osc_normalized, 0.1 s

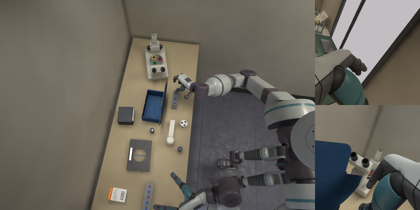R 607 -521 200, 35 -17 -92, 38 -87 30, 23, tips 21 28 153, 22 89 154, 9 54 93. L 690 180 578, 78 -42 -47, -47 -88 1, 119, tips 21 14 152, 30 -130 154, 6 -130 154. Base. Camera 709 177 1518, 2 -38 -92, -100 -2 -2

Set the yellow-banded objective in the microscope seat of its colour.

[0.008, 0.102, -0.099, 0.035, 0.097, 0.027, 0.61, 0.000, 0.000, 0.000, 0.000, 0.000, 0.000, 0.000, 0.000, 0.000, 0.000, 0.000, 0.000, 0.000, 0.000, 0.000, -1.00, 0.000, 0.000, 0.000, 0.000, 0.000, 0.000, 0.000, 0.000, 0.000, 0.000, 0.000, 0.000]
